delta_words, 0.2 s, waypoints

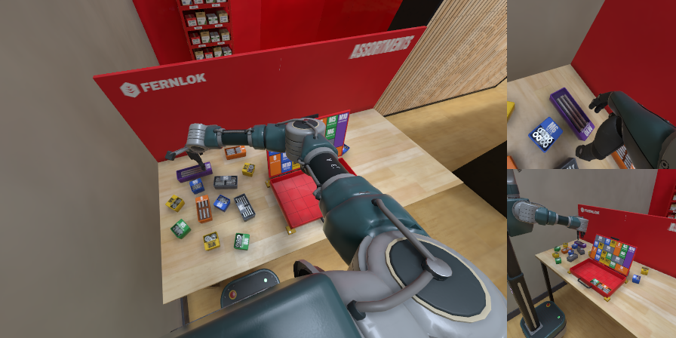R -242 588 445, 4 100 -7, -64 8 76, 74, tips 15 2 125, 24 91 125, 6 91 125, -10 41 66, -22 39 60. Base. Head -20 55. Camera 712, 0 82 57, 100 0 0

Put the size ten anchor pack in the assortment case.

R left 48 down 50 away 12 tipaway 4 cw 18 tipleft 2 close 1t500500500i500501500m500500500r500500499l500500500 B500499500
